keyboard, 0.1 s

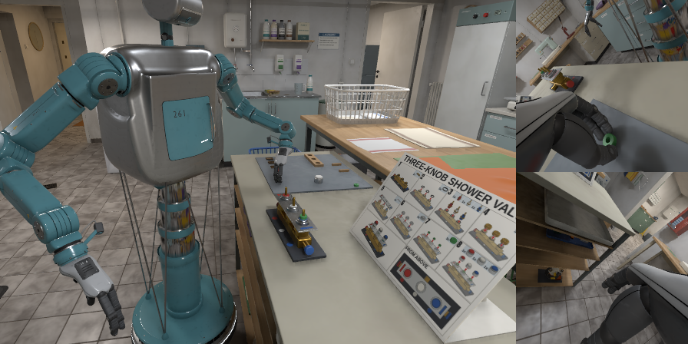R -337 539 526, 0 100 0, 80 0 -60, 96, tips 15 -12 123, 21 106 124, 4 106 125. L 99 514 1260, 0 100 0, 22 0 98, 17, tips 15 -30 125, 24 -63 125, 6 -62 125. Base. Camera 1337, 0 36 93, 100 -1 0

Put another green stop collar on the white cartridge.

L> x9 thumb 0 -1 1 index 0 2 0 middle 0 3 0
